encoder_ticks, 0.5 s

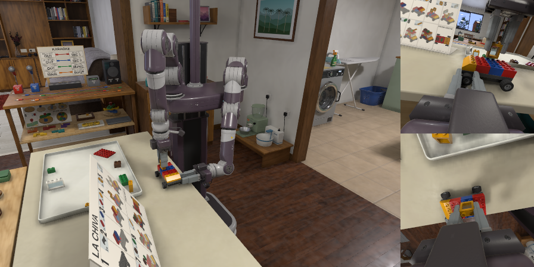R joints 34 32 38 118 -1 -8 59, 260 -323 90, 0 0 -100, -100 3 0, 31. L joints -40 98 46 16 -53 -78 15, 326 -259 22, -1 -100 1, -100 1 -1, 27. Torso joints 789. Base. Camera 1192 -638 662, -80 43 -41, 47 88 1
2433,2416,2484,3389,2037,1952,2716,31,1595,3159,2572,2230,1449,1160,2224,27,789,0,0,2048

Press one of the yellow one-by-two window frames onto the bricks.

2447,2431,2490,3374,2038,1945,2701,0,1594,3159,2571,2231,1449,1164,2225,0,789,0,0,2048
